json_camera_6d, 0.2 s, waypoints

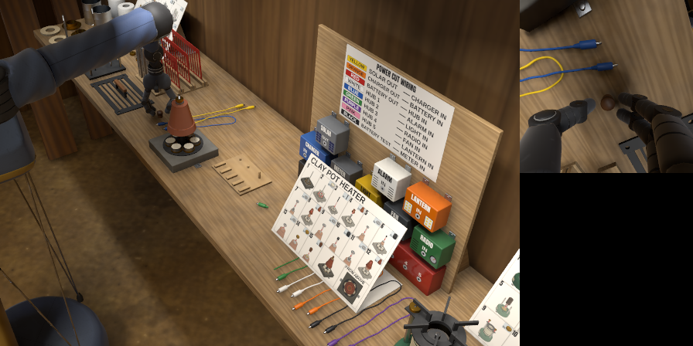R -417 -266 2545, -1 78 63, -100 3 -5, 36, tips 0 -30 177, 15 28 178, -15 29 179. Base. Camera 1439, 1 -78 -63
{"arm": {"position": [-0.417, -0.266, 2.545], "rotation": [0.061, 0.626, -0.777, -0.998, 0.031, -0.052], "gripper": 0.036, "thumb": [0.000, -0.030, 0.177], "index": [0.015, 0.028, 0.178], "middle": [-0.015, 0.029, 0.179]}, "base": [0.000, 0.000, 0.000]}

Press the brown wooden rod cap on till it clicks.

{"arm": {"position": [-0.417, -0.262, 2.550], "rotation": [0.061, 0.628, -0.776, -0.998, 0.033, -0.052], "gripper": 0.036, "thumb": [0.000, -0.030, 0.177], "index": [0.015, 0.029, 0.178], "middle": [-0.015, 0.029, 0.179]}, "base": [0.000, 0.000, 0.000]}
